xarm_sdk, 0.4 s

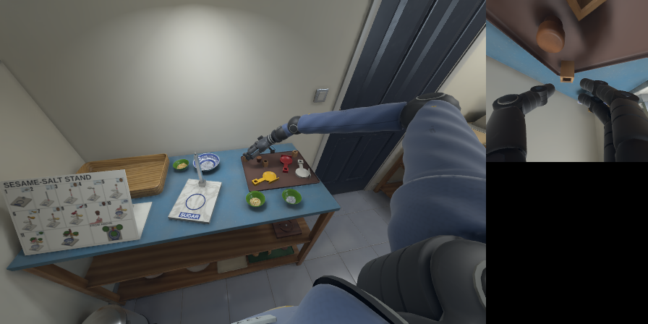R 899 -377 77, 49 53 -69, -74 68 0, 43, tips 0 -33 176, 15 33 178, -15 32 178. Base. Head -22 40. Camera 135 -40 702, 71 -28 -65, -37 -93 0
arm.set_servo_cartesian([898.5, -377.0, 76.5, 180.0, 46.3, -132.5])
arm.set_gripper_position(242)
arm.move_thumb(0.0, -33.5, 176.1)
arm.move_index(15.2, 32.6, 177.6)
arm.move_middle(-15.2, 32.3, 177.6)
base.move(0.0, 0.0, 0.0)
head.move(-21.6, 39.8)

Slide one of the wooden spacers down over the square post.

arm.set_servo_cartesian([904.9, -369.9, 47.7, 180.0, 46.3, -132.5])
arm.set_gripper_position(243)
arm.move_thumb(0.0, -33.6, 176.0)
arm.move_index(15.2, 32.2, 177.5)
arm.move_middle(-15.2, 32.4, 177.5)
base.move(0.0, 0.1, 0.0)
